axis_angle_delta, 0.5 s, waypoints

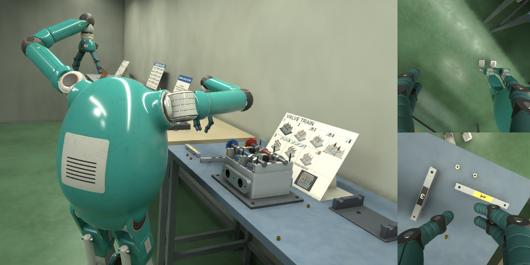R 503 -151 1006, -2 3 -100, 34 94 2, 30, tips 0 -24 145, 12 23 146, -12 23 147. L 337 430 1256, 0 0 -100, 0 -100 0, 126, tips 0 75 145, 12 -74 147, -12 -74 147. Base. Camera -1069 -713 1400, 91 34 -24, 36 -93 7

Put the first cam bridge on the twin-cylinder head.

right position: 1.1 2.9 -3.6; rotation: -0.02 -0.04 1.00 41.3; gripper: 3.0; thumb: 0.0 0.0 0.0; index: 0.0 -0.1 0.0; middle: 0.0 0.0 0.0
left position: 0.0 0.0 0.0
base: 0.0 0.0 0.0
